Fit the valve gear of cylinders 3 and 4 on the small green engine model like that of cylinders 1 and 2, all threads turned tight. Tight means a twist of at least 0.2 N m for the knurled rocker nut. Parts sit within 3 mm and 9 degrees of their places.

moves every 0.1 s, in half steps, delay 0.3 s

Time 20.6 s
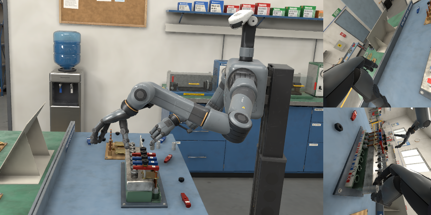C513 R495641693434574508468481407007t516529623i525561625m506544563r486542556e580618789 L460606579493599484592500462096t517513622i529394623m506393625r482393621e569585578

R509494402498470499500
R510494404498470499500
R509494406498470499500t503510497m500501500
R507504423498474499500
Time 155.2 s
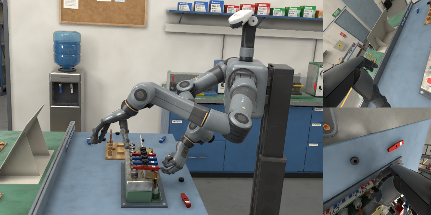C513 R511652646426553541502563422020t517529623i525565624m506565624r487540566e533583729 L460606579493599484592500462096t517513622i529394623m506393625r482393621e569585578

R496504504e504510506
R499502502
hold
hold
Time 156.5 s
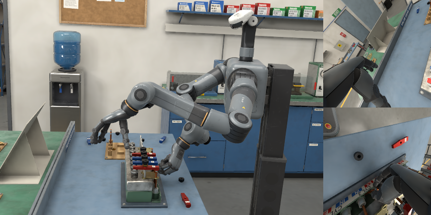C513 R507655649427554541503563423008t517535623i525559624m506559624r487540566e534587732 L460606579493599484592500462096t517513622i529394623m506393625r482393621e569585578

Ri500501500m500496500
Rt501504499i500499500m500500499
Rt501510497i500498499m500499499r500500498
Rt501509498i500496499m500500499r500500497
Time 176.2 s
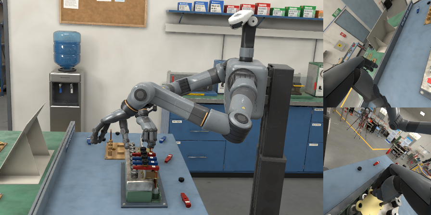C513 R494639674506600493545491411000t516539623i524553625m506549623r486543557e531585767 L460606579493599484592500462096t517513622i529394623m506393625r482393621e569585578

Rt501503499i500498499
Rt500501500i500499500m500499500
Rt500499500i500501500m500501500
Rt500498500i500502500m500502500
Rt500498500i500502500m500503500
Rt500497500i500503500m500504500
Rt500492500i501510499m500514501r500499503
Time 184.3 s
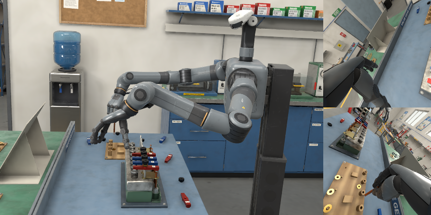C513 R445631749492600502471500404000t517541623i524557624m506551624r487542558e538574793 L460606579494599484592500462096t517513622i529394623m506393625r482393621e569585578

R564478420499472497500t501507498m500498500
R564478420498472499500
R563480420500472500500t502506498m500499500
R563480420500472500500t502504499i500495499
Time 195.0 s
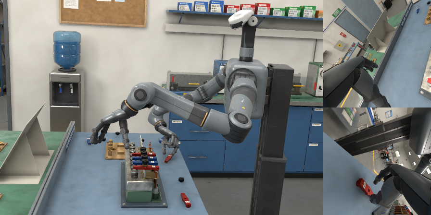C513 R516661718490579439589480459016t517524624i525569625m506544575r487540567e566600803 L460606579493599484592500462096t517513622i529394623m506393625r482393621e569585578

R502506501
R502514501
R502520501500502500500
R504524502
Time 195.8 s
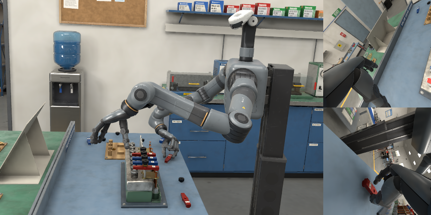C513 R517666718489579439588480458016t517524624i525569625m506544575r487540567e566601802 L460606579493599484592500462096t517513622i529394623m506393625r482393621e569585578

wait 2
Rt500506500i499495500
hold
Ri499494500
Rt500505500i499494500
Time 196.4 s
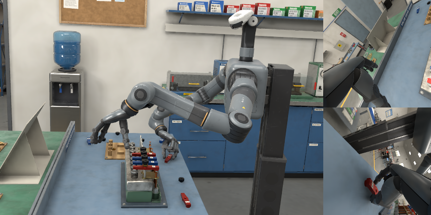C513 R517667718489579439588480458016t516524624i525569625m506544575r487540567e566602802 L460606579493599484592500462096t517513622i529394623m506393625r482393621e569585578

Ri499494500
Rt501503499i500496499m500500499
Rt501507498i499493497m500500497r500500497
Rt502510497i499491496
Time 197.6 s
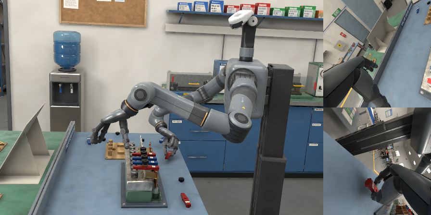C513 R517662718489579439588480458006t516530623i525562625m506544569r487540561e567600804 L460606579493599484592500462096t517513622i529394623m506393625r482393621e569585578

R493412483500502500500m500500497r500501498
R489428472500504500500
R485444463498514499500
R484458456498526499500m500501499r500502499e495492502
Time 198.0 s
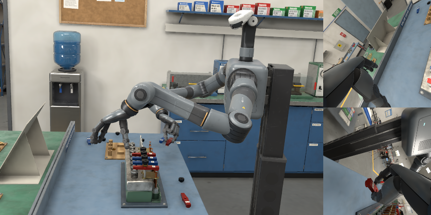C513 R517642718488579440588480457006t516531623i525562625m506544567r487540558e566593809 L460606579493599484592500462096t517513622i529394623m506393625r482393621e569585578

R482468446499532502500e494494499
R479476438499536502500e490500493
R476480432498536499500
R471484428500536500500
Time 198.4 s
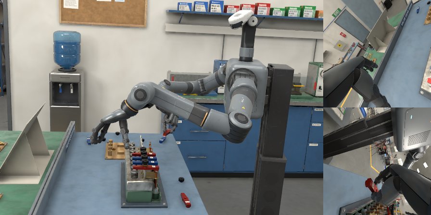C513 R513629710482579441583480448006t516531623i525562625m506544564r487542557e563590809 L460606579493599484592500462096t517513622i529394623m506393625r482393621e569585578

R471486425499536502500
R473486424499536502500
R475486425499536502500
R473486424499536502500
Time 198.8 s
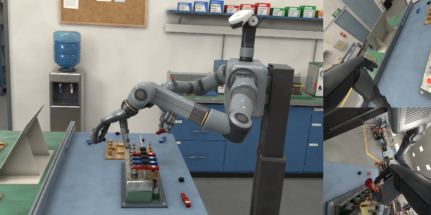C513 R507625696468580449566481428006t516531623i525562625m506545564r486543556e559591806 L460606579493599484592500462096t517513622i529394623m506393625r482393621e569585578

R473486424497538501500
R473486424499538502500
R471488423499536502500
R471488423499536502500
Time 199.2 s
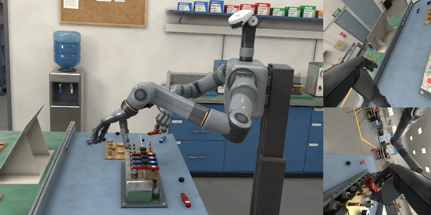C513 R500622680455580459545481413006t516531623i525562625m506545564r486543556e552594797 L460606579493599484592500462096t517513622i529394623m506393625r482393621e569585578

R471488423499536502500
R471488423501536503500
R476494432502534501500
R480506445500528500500e491504433
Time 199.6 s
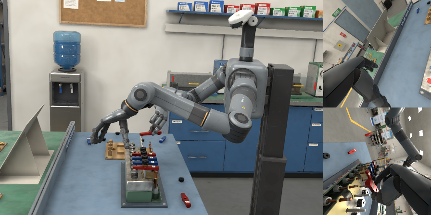C513 R494619664446579473520480404006t516531623i525562625m506545564r486543556e548604779 L460606579493599484592500462096t517513622i529394623m506393625r482393621e569585578

R488522467499518502500e491496464
R494534486
R498536499
R501524503
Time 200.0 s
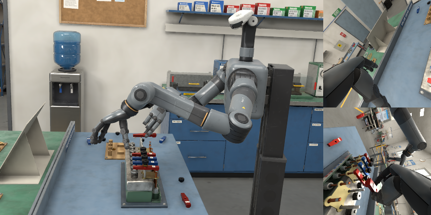C513 R488618650441580487496481402006t516531623i525562625m506545564r486543556e546608760 L460606579493599484592500462096t517513622i529394623m506393625r482393621e569585578

R502512501
R501506498
hold
hold
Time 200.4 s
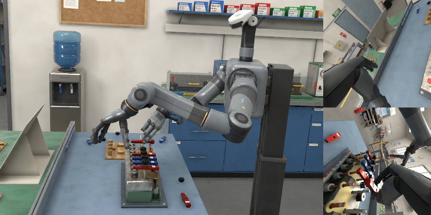C513 R487624649440579488493480402006t516531623i525562625m506545564r486543556e548610758 L460606579493599484592500462096t517513622i529394623m506393625r482393621e569585578

hold
hold
hold
R504502502497504501500
R506506505496506503500
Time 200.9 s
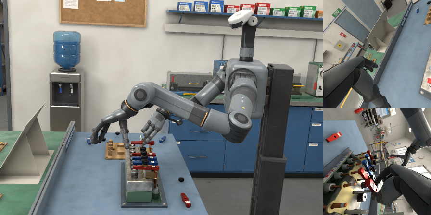C513 R487625648440579488493480402006t516531623i525562625m506545564r486543556e548610758 L460606579493599484592500462096t517513622i529394623m506393625r482393621e569585578

R506508505496504503500
R503512504
R500516500
R500518500
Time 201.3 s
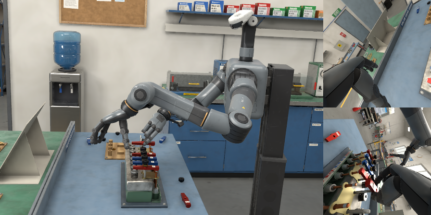C513 R488626649439578489491479403006t516531623i525562625m506545564r486543556e550612758 L460606579493599484592500462096t517513622i529394623m506393625r482393621e569585578

R500526500
R500530500
R502524501
R502514501
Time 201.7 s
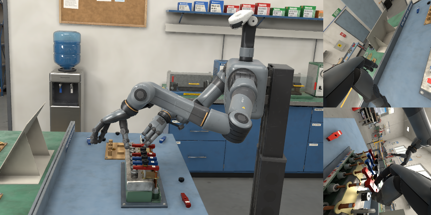C513 R488629649438578488490478403006t516531623i525562625m506545564r486543556e552613759 L460606579493599484592500462096t517513622i529394623m506393625r482393621e569585578

R500508500
R500502500
hold
hold
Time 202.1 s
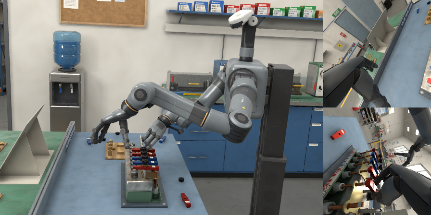C513 R488634649438578488490478403006t516531623i525562625m506545564r486543556e553614759 L460606579493599484592500462096t517513622i529394623m506393625r482393621e569585578

Rt502507498i499492497
Rt501502499i500497499
Rt500499500i500501500
Rt500499500i500502500
Rt500499500i500502500
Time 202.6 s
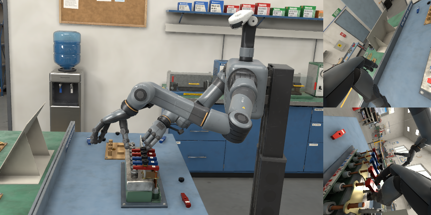C513 R488634649438578488490478403007t516530623i525562625m506545564r486543556e553615759 L460606579493599484592500462096t517513622i529394623m506393625r482393621e569585578

Rt500498500i500502500
Rt500497500i500503500
Ri500503500m500499502r500499502
Rt501499500m500500506r500498506
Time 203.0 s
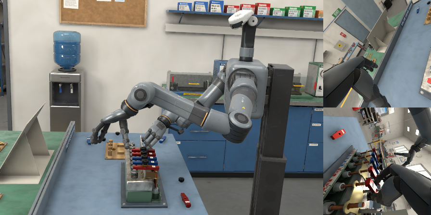C513 R488634649438578488490478403010t516528623i525564625m506545564r486543556e553615759 L460606579493599484592500462096t517513622i529394623m506393625r482393621e569585578

Rt501499500m500500506r500497506
Rm500500506r500498506
R502490501m500500505r500499505
R506478501m500499505r500500504
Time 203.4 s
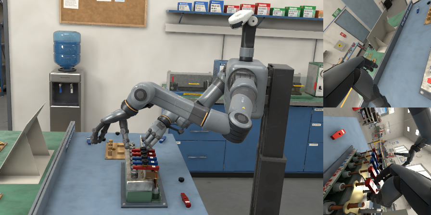C513 R488634649438578488490478403013t516526623i525567625m506544567r487541560e553615759 L460606579493599484592500462096t517513622i529394623m506393625r482393621e569585578

R508460502
R510448503
R507448513500504500500
R504458529500512500500e492492516
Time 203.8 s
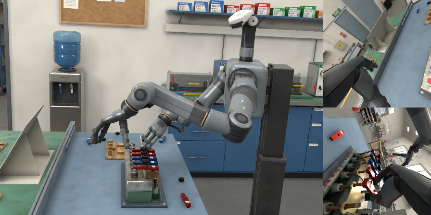C513 R488631649438578488490478403014t517525623i525567625m506544574r487540566e553614759 L460606579493599484592500462096t517513622i529394623m506393625r482393621e569585578

R506482555500522500500e510506530
R509508576502530501500e538524537
R512522587504534502500e554530536
R515522590504536502500e556528535
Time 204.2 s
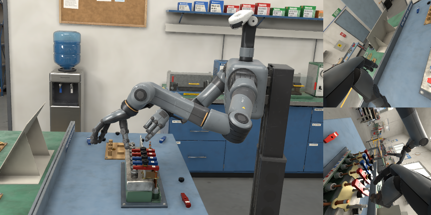C513 R490621654438578492485478404013t517525623i525567625m506543575r487540566e551612761 L460606579493599484592500462096t517513622i529394623m506393625r482393621e569585578

R514524592504538502500
R512524593504538502500
R510524592504538502500
R510524592504538502500
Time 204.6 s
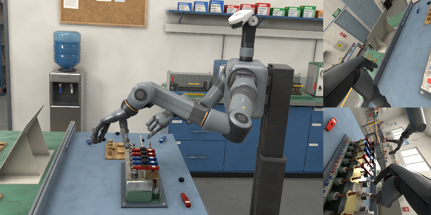C513 R493625673437577509461479410013t517525623i525567625m506543575r487540566e561618769 L460606579493599484592500462096t517513622i529394623m506393625r482393621e569585578

R512524593504538502500
R512524593504536502500e546506530
R510524592504536500500e542502528
R510524592504538500500e543502522
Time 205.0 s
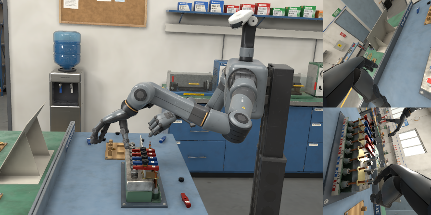C513 R495630694442576528437480425013t517525623i525567625m506543575r487540566e573622775 L460606579493599484592500462096t517513622i529394623m506393625r482393621e569585578

R510524592504538502500
R510524592504536502500
R510522592504536502500
R510522592504538502500
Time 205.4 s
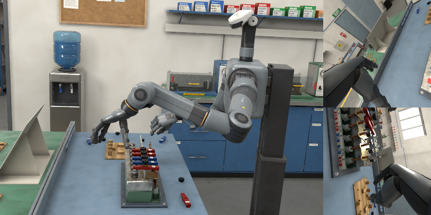C513 R498635715452575544419481444013t517525623i525567625m506543575r487540566e584623782 L460606579493599484592500462096t517513622i529394623m506393625r482393621e569585578

R509524594504538500500e528496516
R507524593504536500500
R507522593504536502500
R510522592504536502500
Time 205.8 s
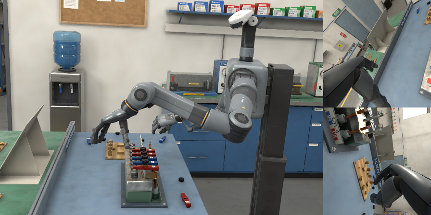C513 R501640736465574557407481468013t517525623i525567625m506543575r487540566e593623785 L460606579493599484592500462096t517513622i529394623m506393625r482393621e569585578

R509522594504536502500
R509522594504536502500e513494509
R509522594504538500500e509494509
R506522595504538500500
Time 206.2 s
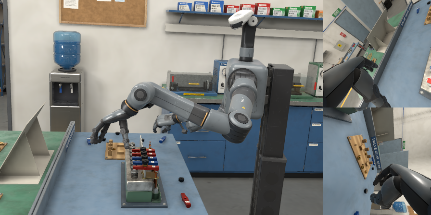C513 R503645756481572566402480494013t517525623i525567625m506543575r487540566e599622788 L460606579493599484592500462096t517513622i529394623m506393625r482393621e569585578

R507522593504536502500
R508522591504534502500
R506524577502530501500
R504530563502524501500
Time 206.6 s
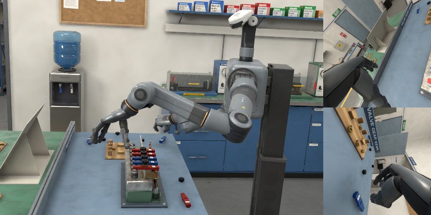C513 R506650777501571571404480521013t517525623i525567625m506543575r487540566e602620790 L460606579493599484592500462096t517513622i529394623m506393625r482393621e569585578

R503536535502514501500
R501540512e497500501
R501530498
R500516500
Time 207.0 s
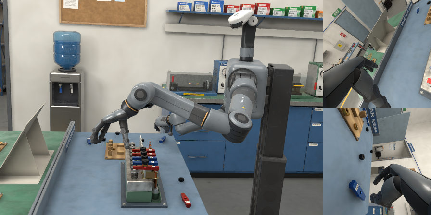C513 R508656793515570570411478540013t517525623i525567625m506543575r487540566e603621790 L460606579493599484592500462096t517513622i529394623m506393625r482393621e569585578

R500508500
hold
hold
hold
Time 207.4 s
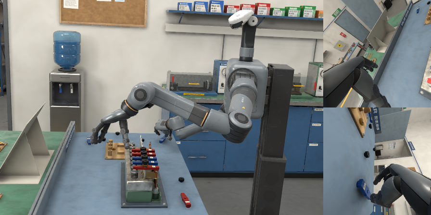C513 R508661793515569570411478541013t517525623i525567625m506543575r487540566e603621789 L460606579493599484592500462096t517513622i529394623m506393625r482393621e569585578

R503508499t500499500i500501500
R503516499
R503522499498500499500i500501500
R503526499t500499500
R503522499
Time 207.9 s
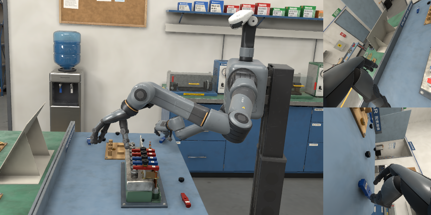C513 R508663793515569570411478540014t517525623i525568625m506543575r487540566e603621789 L460606579493599484592500462096t517513622i529394623m506393625r482393621e569585578

R501514498
R500506500
hold
hold
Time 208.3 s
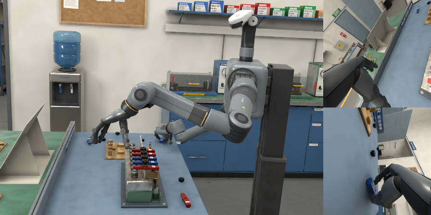C513 R509668793515570570411479541015t516524623i525568625m506543575r487540566e603621788 L460606579493599484592500462096t517513622i529394623m506393625r482393621e569585578

Rt501504501i500494500
hold
Rt501505500i500494500
Rt501506500i500494500
Rt500506500i499494500
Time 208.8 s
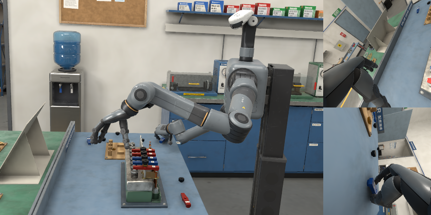C513 R509668793515570570411479541013t516525624i525566625m506543575r487540566e603622788 L460606579493599484592500462096t517513622i529394623m506393625r482393621e569585578

Rt501503499i500497499
Rt501507498i499493497m500500498r500500498
Rt502506498i500494497m500500497r500500497
R500496500t501505498i500496498
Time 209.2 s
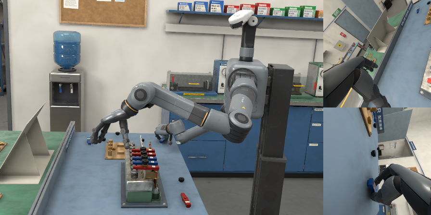C513 R509668793515570570411479541007t516529624i525561626m506543575r487540566e603622788 L460606579493599484592500462096t517513622i529394623m506393625r482393621e569585578

R500484500m500500497r500500497
R500468500m500500497
R501452498t501504499m500500497r500501498
R499446479500492500500t501505499i500495499r500501498
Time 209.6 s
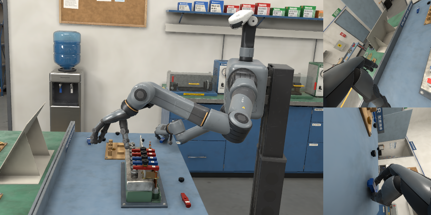C513 R509667793515570570411479541007t516529623i525561625m506543572r487540564e603622788 L460606579493599484592500462096t517513622i529394623m506393625r482393621e569585578

R496450451500480500500t501506499i500494498m500501498
R491456428502470501500t501507499i499493498m500500498r500501498e497494510
R488464416502464501500t501508499i499492498m500500497r500501498e493496510
R488468411500464500500t501509498i499492498m500500497r500501497e491498504
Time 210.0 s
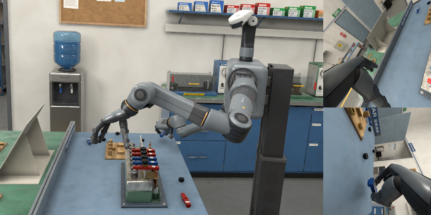C513 R508657790512570570409479537007t516529623i525562625m506544569r487541561e604621789 L460606579493599484592500462096t517513622i529394623m506393625r482393621e569585578

R489468410501462498500t502510498i499490497
R488466411500462500500m500501498
R490468412498462499500r500501499
R489468414498462499500
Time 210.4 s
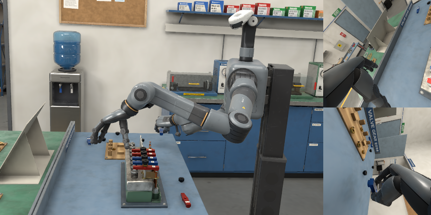C513 R505649772493570571403479511006t516530624i525561625m506544565r487542558e603620791 L460606579493599484592500462096t517513622i529394623m506393625r482393621e569585578

R489466414500462500500e473500500
R490468412500462500500e469500500
R489468414500464500500e467502495
R488468413498462499500e466502492
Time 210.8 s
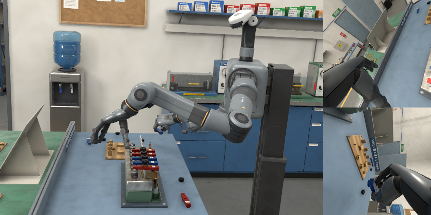C513 R502642752473570566404479483007t516530624i525561625m506545564r486543557e600620790 L460606579493599484592500462096t517513622i529394623m506393625r482393621e569585578

R488468413497462501500e464500491
R489468414499462502500e461498489
R488468416500464500500
R487466415498462499500
